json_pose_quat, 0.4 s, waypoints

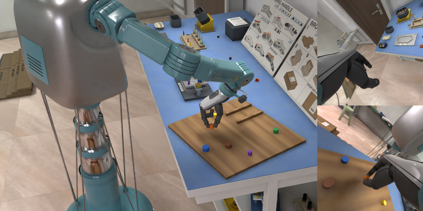R 244 -483 57, 0 -1 -100, -71 70 -1, 2, tips 15 33 125, 16 58 126, 6 43 67. L 378 498 248, 0 0 -100, -87 -50 0, 26, tips 15 -18 124, 15 -75 125, 7 -43 74. Base. Camera -668 -1409 949, 51 69 -52, 77 -63 -8
{"right": {"position": [0.244, -0.483, 0.057], "rotation": [0.002, 0.384, -0.923, 0.004], "gripper": 0.002, "thumb": [0.015, 0.033, 0.125], "index": [0.016, 0.058, 0.126], "middle": [0.006, 0.043, 0.067]}, "left": {"position": [0.378, 0.498, 0.248], "rotation": [0.000, 0.865, -0.501, 0.000], "gripper": 0.026, "thumb": [0.015, -0.018, 0.124], "index": [0.015, -0.075, 0.125], "middle": [0.007, -0.043, 0.074]}, "base": [0.000, 0.000, 0.000]}

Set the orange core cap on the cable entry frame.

{"right": {"position": [0.298, -0.391, 0.096], "rotation": [0.000, 0.411, -0.912, 0.000], "gripper": 0.000, "thumb": [0.016, 0.041, 0.123], "index": [0.017, 0.050, 0.124]}}
